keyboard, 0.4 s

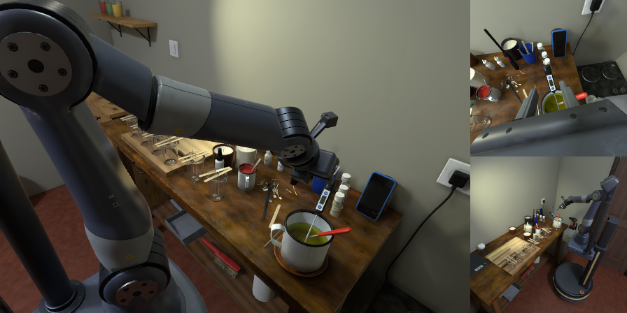R 211 364 501, 52 72 46, 76 -13 -64, 45. Base. Camera 618, 2 54 84, 100 -4 0

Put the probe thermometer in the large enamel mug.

esc
